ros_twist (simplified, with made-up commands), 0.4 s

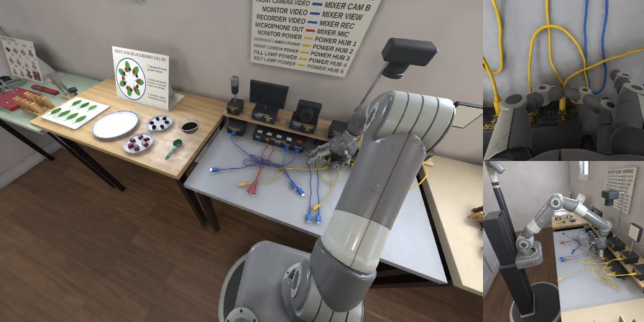R 624 -104 21, -13 11 -98, 9 99 10, 0, tips 0 -11 159, 30 93 177, 0 10 161, -30 93 177. Base. Head 16 52. Camera 12 177 700, 59 17 -79, 28 -96 0

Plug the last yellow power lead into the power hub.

twist: {linear: {x: 0.013, y: -0.001, z: 0.009}, angular: {x: 0.00, y: 0.00, z: 0.00}}
gripper: {position: 0.000}
thumb: {thumb_x: 0.000, thumb_y: 0.018, thumb_z: -0.015}
index: {index_x: 0.000, index_y: 0.002, index_z: -0.003}
middle: {middle_x: 0.000, middle_y: -0.025, middle_z: -0.025}
ring: {ring_x: 0.000, ring_y: 0.003, ring_z: -0.003}
cmd_vel: {linear: {x: 0.000, y: 0.000}, angular: {z: 0.000}}
head: {pan: 0.00, tilt: 0.00}
